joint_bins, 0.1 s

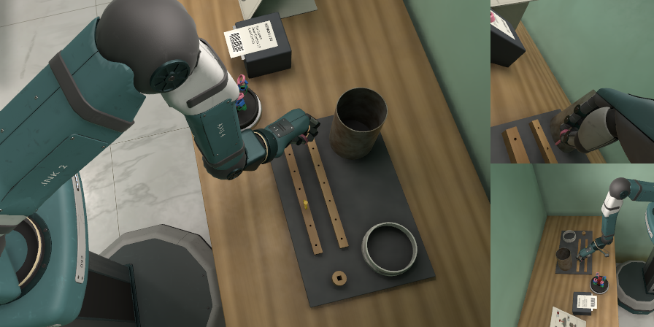R joints -19 60 121 -60 -10, 559 178 86, 40 2 -92, 83 42 37, 0, tips 15 40 124, 24 51 125, 6 53 125. Torso joints 791. Base. Camera 418 -187 945, 1 36 -93, 97 -22 -8

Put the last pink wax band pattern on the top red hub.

125 124 132 131 116 0 128 128 128 128 128 128 128 128 128 128 128 128 128
